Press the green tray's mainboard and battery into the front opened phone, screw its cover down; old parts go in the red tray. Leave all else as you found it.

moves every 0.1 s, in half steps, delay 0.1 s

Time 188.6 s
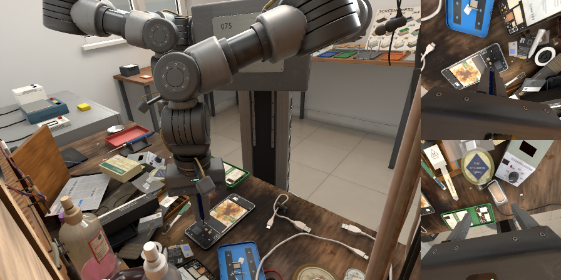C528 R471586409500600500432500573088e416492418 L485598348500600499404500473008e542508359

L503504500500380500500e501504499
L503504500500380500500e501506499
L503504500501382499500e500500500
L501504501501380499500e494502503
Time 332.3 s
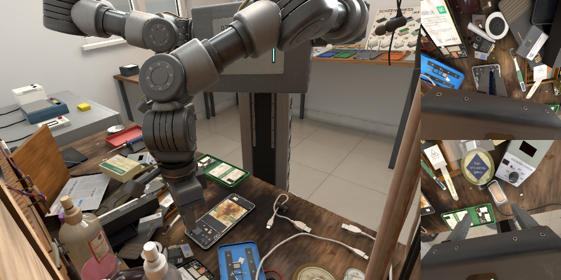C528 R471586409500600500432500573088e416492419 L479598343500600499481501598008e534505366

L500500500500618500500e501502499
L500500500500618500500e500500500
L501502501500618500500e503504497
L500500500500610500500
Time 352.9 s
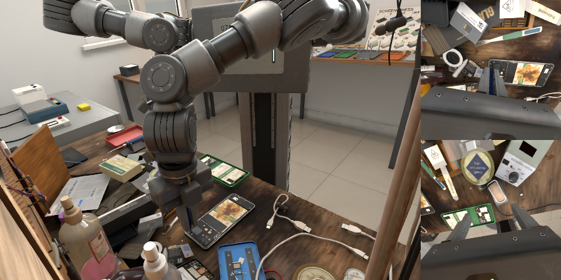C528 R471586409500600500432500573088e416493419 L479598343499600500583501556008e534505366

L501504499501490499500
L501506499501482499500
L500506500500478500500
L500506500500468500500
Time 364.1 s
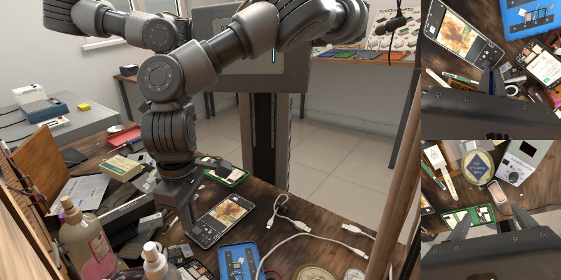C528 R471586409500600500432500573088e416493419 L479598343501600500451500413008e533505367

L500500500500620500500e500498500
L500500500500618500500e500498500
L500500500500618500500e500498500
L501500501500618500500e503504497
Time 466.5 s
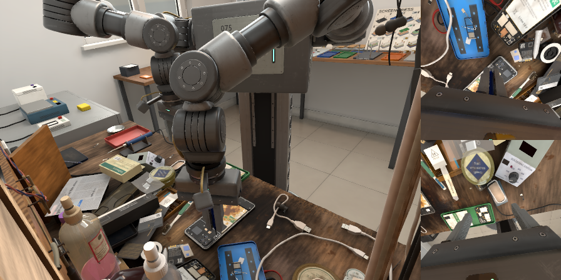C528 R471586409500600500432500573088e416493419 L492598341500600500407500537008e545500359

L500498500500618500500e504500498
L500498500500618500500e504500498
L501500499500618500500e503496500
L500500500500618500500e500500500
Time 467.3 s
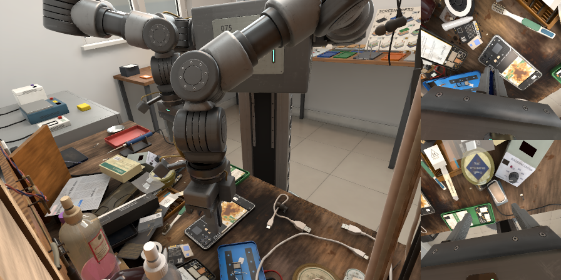C528 R471586409500600500432500573088e416493419 L492598340500600500548500588008e545499359

L500502500500572500500
L500504500
Le501512496
L500504500
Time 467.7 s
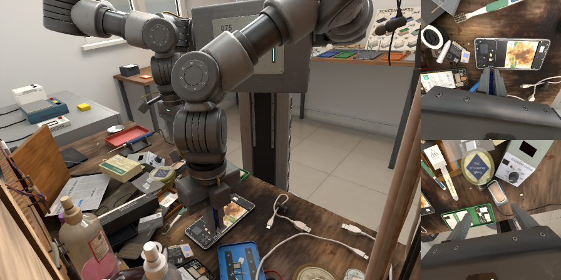C528 R471586409500600500432500573088e416493419 L492598340500600500586500552008e545498360

hold
hold
hold
L500502500500492500500
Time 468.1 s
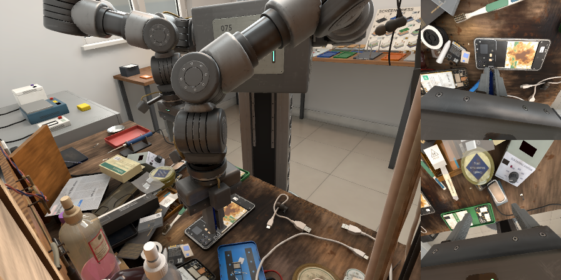C528 R471586409500600500432500573088e416493419 L492598340500600500585501552008e545500359

L500502500500484500500
L500504500500480500500
L501504501500472500500
L501504501500440500500
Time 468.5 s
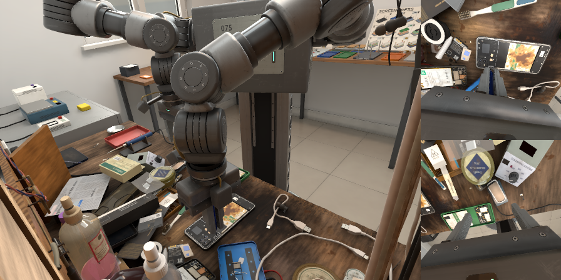C528 R471586409500600500432500573088e416493419 L492598340500600500579501561008e545500359

L500504500500408500500
L500504500501392501500
L500504500501388501500
L501504501500386500500
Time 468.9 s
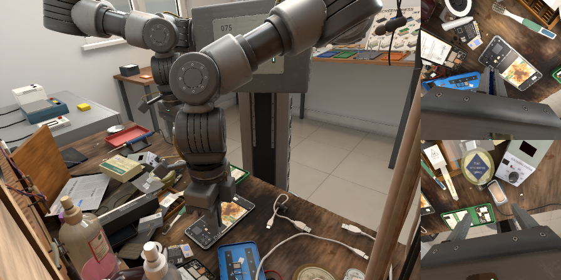C528 R471586409500600500432500573088e416493419 L492598340499600500528501596008e547504357

L501504501500386500500
L501504501500388500500e500518497
L500504500503388500500e496504502
L500504500501386499500e494500503
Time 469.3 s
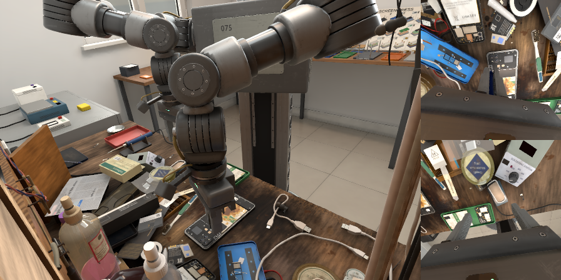C528 R471586409500600500432500573088e416493419 L492598341500600499452501588008e548509356

L501504501500388500500e496502502
L501504501500386500500e501506499
L501504501500394500500e500502500
L501504501501430499500
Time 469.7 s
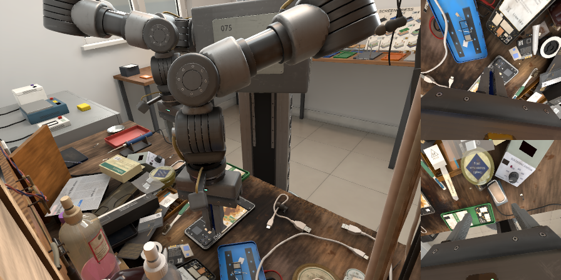C528 R471586409500600500432500573088e416493419 L492598341500600499404500527008e548509356

hold
hold
hold
L501504501500452500500e500500500
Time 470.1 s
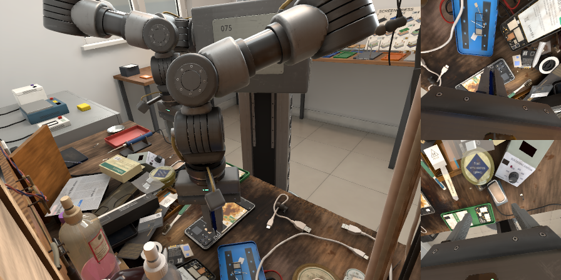C528 R471586409500600500432500573088e416493419 L492598341500600499400500507008e547509356

L501504501500406500500e500500500
L501504501500384500500e500500500
L501504501500380500500e496502502
L501504501503378500500e496502502
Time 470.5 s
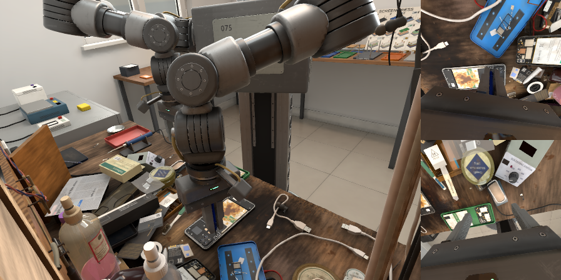C528 R471586409500600500432500573088e416493419 L492598341500600499415500447008e547508356

L501504501503380500500e496504502
L500504500500380500500e500502500
L500504500500380500500e501506499
L501504501500380500500e501506499
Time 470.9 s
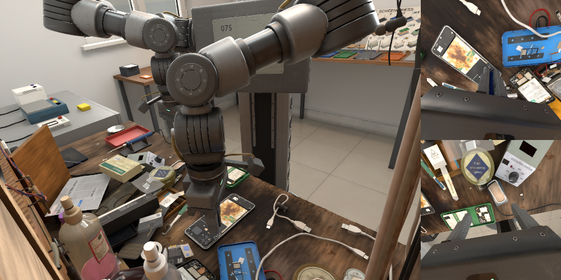C528 R471586409500600500432500573088e416493419 L492598341500600500483500401008e547508356

L501506501501380499500e500502500
L501504499500380500500
L501504499500388500500e501504499
L501504499501428501500
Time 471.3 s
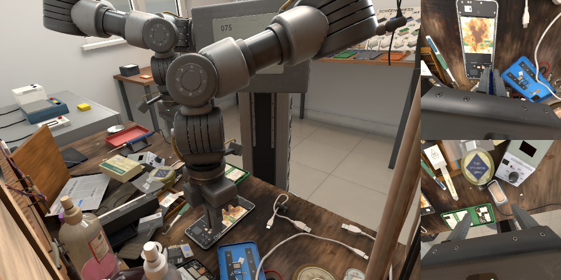C528 R471586409500600500432500573088e416493419 L492598341500600500562500422008e547509356

hold
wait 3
L500502500
L500498500500508500500
L500498500500546500500e495480506
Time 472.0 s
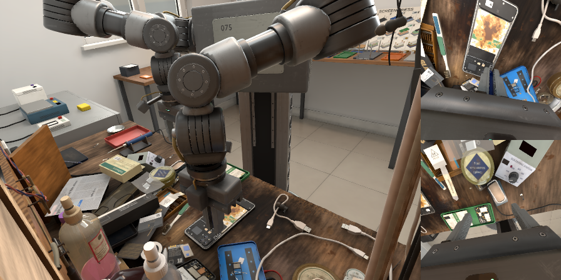C528 R471586409500600500432500573088e416493419 L492598340500600501578501437008e548509356

L500498500500590500500
L499498501500614500500
L499498501500620500500
L501500501500620500500
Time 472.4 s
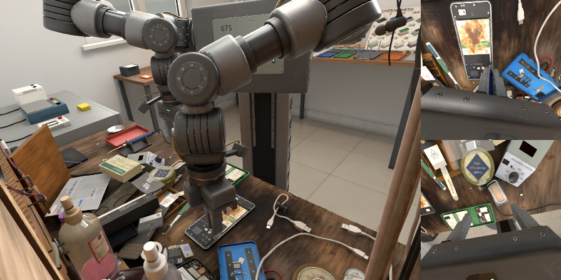C528 R471586409500600500432500573088e416493419 L492598340500600501537501407008e547505357

L501500499499618501500
L501500501500618500500
L500498500500618500500e495488506
L499498501500618500500e499498501
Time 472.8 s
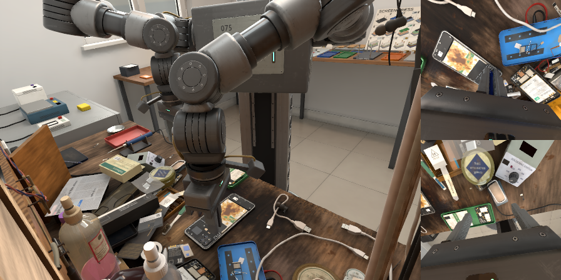C528 R471586409500600500432500573088e416493419 L492598341500600500454501411008e545500359

L501500499499618501500e501500499
L501500499499618501500e500498500
L501500501500618500500e503496500
L501500501500618500500e501502499
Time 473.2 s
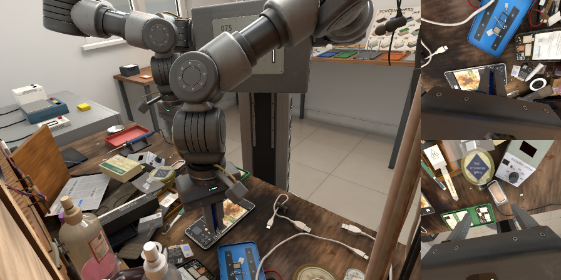C528 R471586409500600500432500573088e416493419 L492598340500600500403500475008e545500359

L500500500500618500500e501502499
L500500500500620500500e500498500
L500498500500618500500e500498500
L500498500500620500500e504500498
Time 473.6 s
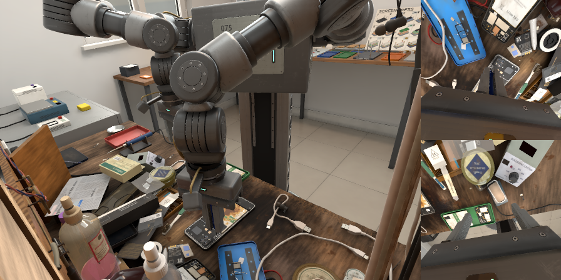C528 R471586409500600500432500573088e416493419 L492598341500600500417500555008e545499359

L500500500500618500500e503498500
L500500500500618500500e500500500
L500500500500618500500e501502499
L500500500500618500500e501502499
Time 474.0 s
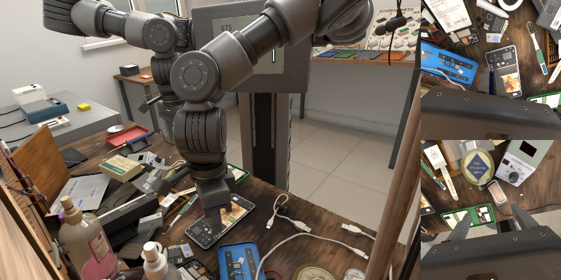C528 R471586409500600500432500573088e416493419 L492598341500600500487500599008e545499359

L500500500500618500500e500500500
L500500500500620500500e500500500
L500500500500612500500e500500500
L500502500500572500500
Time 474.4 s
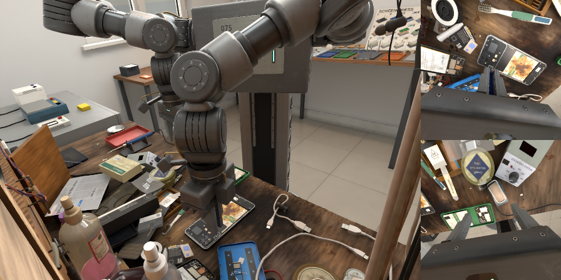C528 R471586409500600500432500573088e416493419 L492598341500600500572500569008e545499359

L500504500
hold
L500502500500500500500
hold
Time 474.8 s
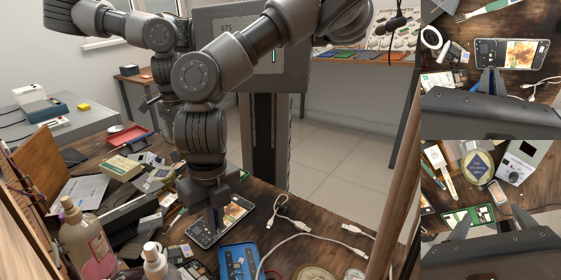C528 R471586409500600500432500573088e416493419 L492598340500600500586500552008e545499359

hold
L500502500
hold
L500504500
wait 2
L500506500
L500506500500496500500
L500506500500488500500
L500506500501482501500
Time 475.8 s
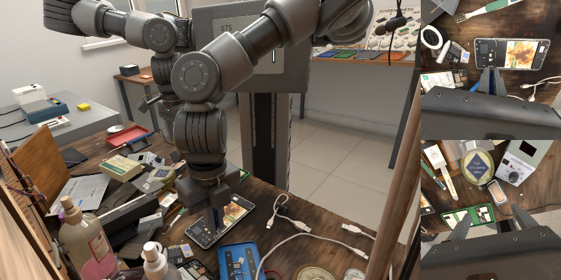C528 R471586409500600500432500573088e416493419 L492598341500600500585500553008e545499359

L500506500501478501500
L500506500500456500500
L500506500500424500500
L500506500500398500500
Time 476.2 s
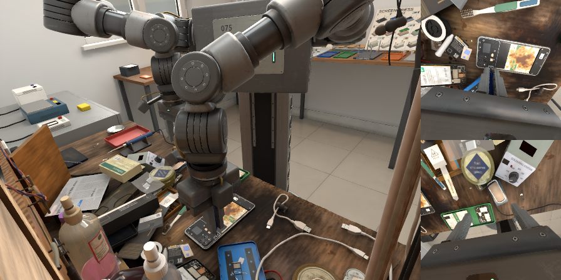C528 R471586409500600500432500573088e416493419 L492598341499600500569501573008e546502358

L500506500500390500500
L500506500501388501500
L501506501501386501500
L501506501500386500500
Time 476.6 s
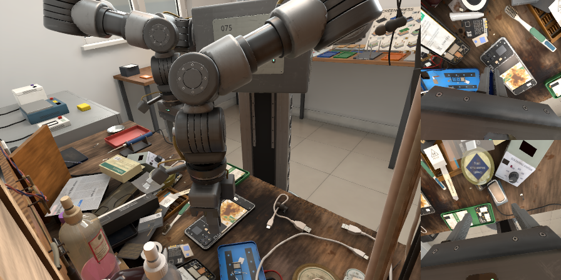C528 R471586409500600500432500573088e416493419 L492598341499600499499501600008e548507356

L500506500501388499500e499516499
L500506500501386499500e496504502
L500506500500386500500e494498503
L500506500500386500500e500502500
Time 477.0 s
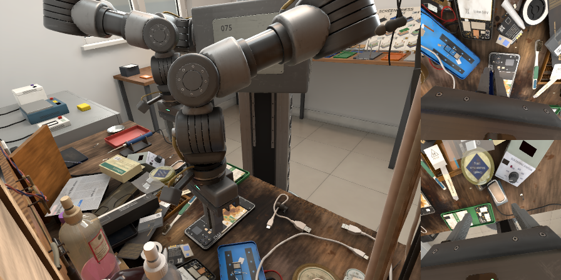C528 R471586409500600500432500573088e416493419 L492598341500600500436500576008e548509356

L501506501500388500500e500502500
L501506501500410500500
L501506501500452500500
hold
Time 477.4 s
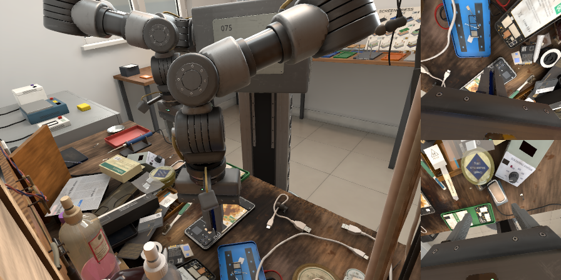C528 R471586409500600500432500573088e416493419 L492598341500600499400500509008e548509356

hold
L500506500503452500500e494498503
L500506500503406500500e494498503
L500506500500384500500e496504502
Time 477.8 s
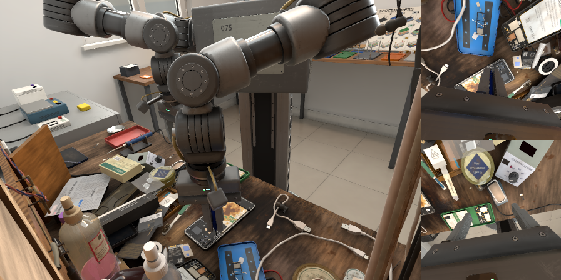C528 R471586409500600500432500573088e416493419 L492598341500600499400500496008e548509356

L500506500500380500500e500502500
L500506500500380500500e500502500
L500506500500380500500e501506499
L500506500500378500500e501506499
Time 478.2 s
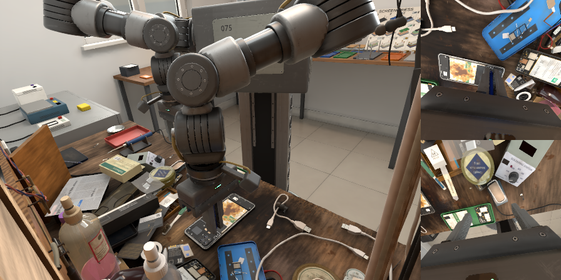C528 R471586409500600500432500573088e416493419 L492598341500600500435500424008e547508356

L500506500503378500500e501506499
L500506500503380500500e501506499
L500506500500380500500e500502500
L501506501500378500500e501504499
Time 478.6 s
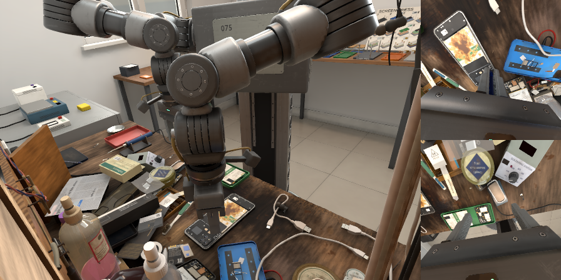C528 R471586409500600500432500573088e416493419 L492598340500600501514501401008e547509356

L501506501500388500500e501504499
L501506501500426500500
L501506501500470500500
hold
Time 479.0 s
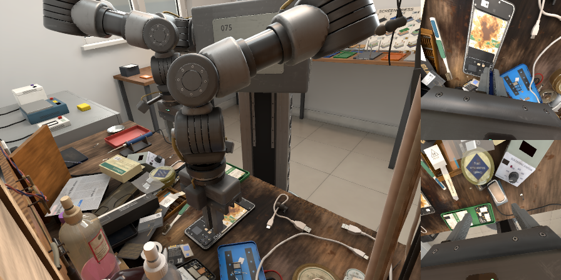C528 R471586409500600500432500573088e416493419 L492598341500600500576500435008e547509356

L500506500503498500500
hold
hold
L501504501
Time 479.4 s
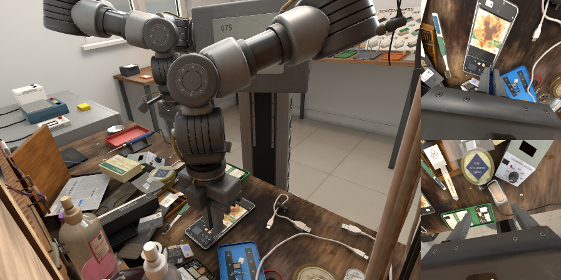C528 R471586409500600500432500573088e416493419 L492598341500600501578500437008e547509356

L501502501
L502500507
L499500513
hold
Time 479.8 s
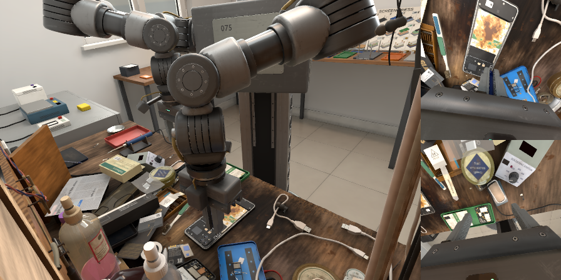C528 R471586409500600500432500573088e416493419 L492598341500600501578500437008e548509356

L499500504
hold
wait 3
L501498501
hold
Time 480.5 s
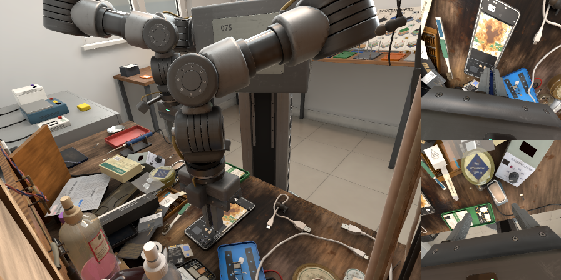C528 R471586409500600500432500573088e416493419 L492598342500600501578501437008e548509356

hold
hold
L500494500
L500486500
L500474500
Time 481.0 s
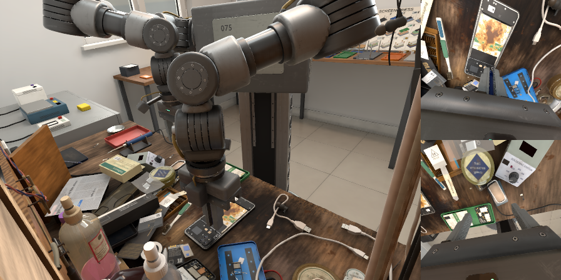C528 R471586409500600500432500573088e416493419 L492597342500600501578501437008e548509356

L500466500
L500458500e502460507
L500456500e499452510
L501462501e500460508
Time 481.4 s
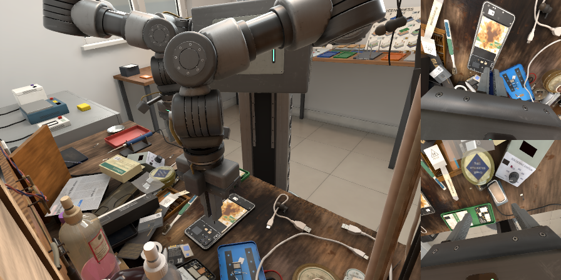C528 R471586409500600500432500573088e416493419 L492590342500600501578501438008e549504356

L500474503
L500488500
hold
hold
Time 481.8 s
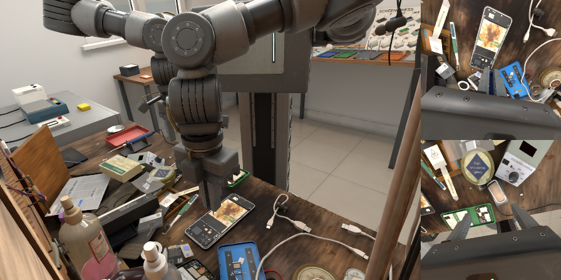C528 R471586409500600500432500573088e416493419 L492585342500600501578501438008e549498358

hold
B500500501
B500500510
B500500527
L504500498 B500500546
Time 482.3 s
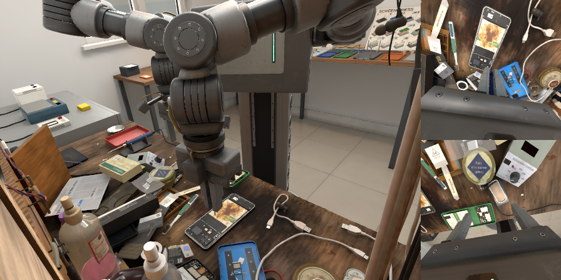C528 R473586407500600500430500571088e418493415 L495585341500600501580500440008e552498358

R506500497 B500500559
B500500564
B500500562
B500500550
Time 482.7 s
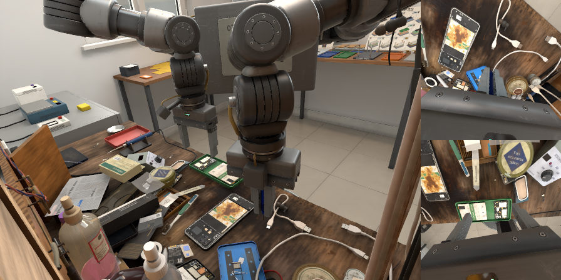C528 R488586396500600500418500557088e432493394 L522585335500600501589501455008e574498362

B500500534
B500500515
R496500502 L496500502
hold
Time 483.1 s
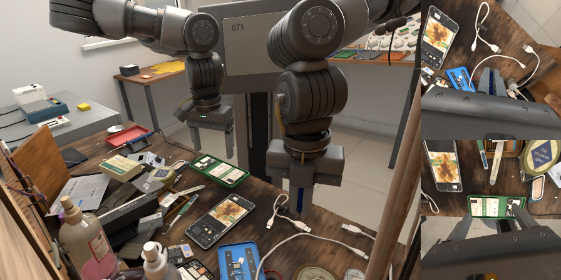C528 R493586393500600500415500552088e437493388 L531585335499600501592501461008e582498365

hold
hold
hold
R498502487500502500500 L511496500
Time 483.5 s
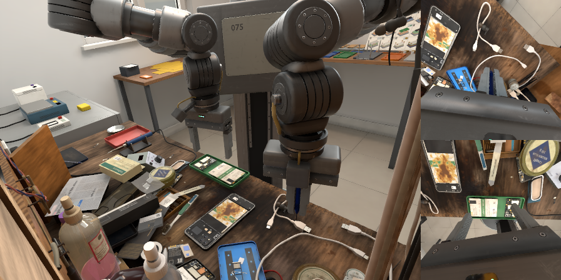C528 R492586393500600500415500552088e437493388 L530585335500600501592501460008e581498365

R495504473500504500493 L523492499500502500500
R494508451500506500500 L532488497499512501500
R493512431500508500493 L532488497499524501500
R489516411500512500493 L524492500497538503500
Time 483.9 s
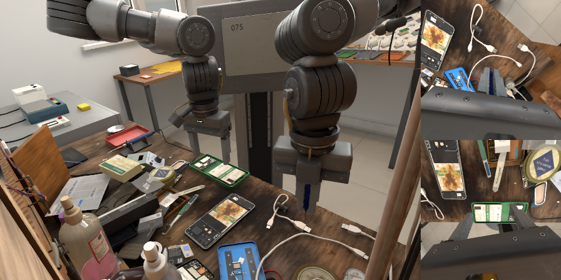C528 R491587386500600500416500555077e436494388 L535584334499600500590501455008e585497364

R485516399500514500493 L513498504494552503500
R483518392499516501493e511514491 L496502507493564505500
R484518390499516501493e522510488 L485506508492570503500
R486518392497514500493 L479506511490572505500
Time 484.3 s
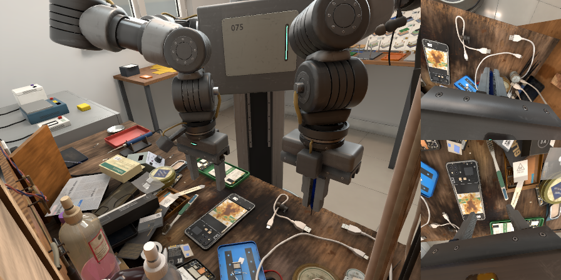C528 R488591365500600501423499563063e436498387 L536584335496600497566500425008e591494364

R487516393497514500493 L479508511489574503500e499484504
R488516404497514500493 L479508511489574503500e495482506
R490512417497512500493 L476508511487574502500e492486506
R492510438500508500493 L479506511486574501500
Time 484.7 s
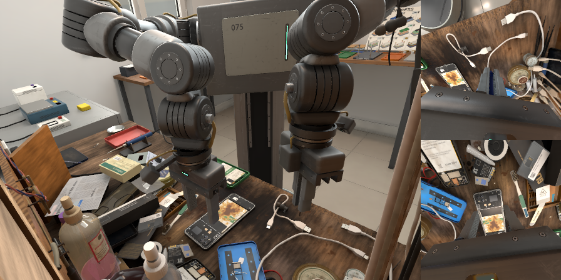C528 R485594345500600500429500571049e443502383 L532585337491599493519494402008e591491365

R496506461500504500493 L479506511484574499500
R498504482499502501493 L479506511486572498500
R500500494497502500493 L478506512486572498500
R500498500497500500493 L476506511483574498500e486486506
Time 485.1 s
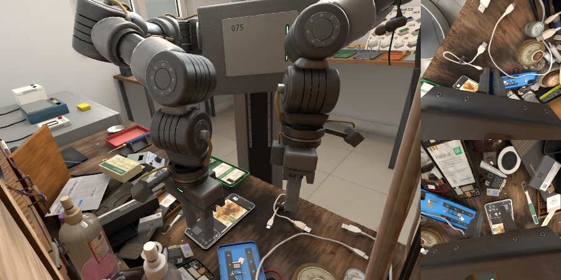C528 R485596337500600501431499573035e448504381 L528587339487598488467484407008e589490366

R500498500500500500493 L479508511481574496500e485484508
R500500500500500500495 L481508509480572495500
L481508509480572495500
L478506509480570495500
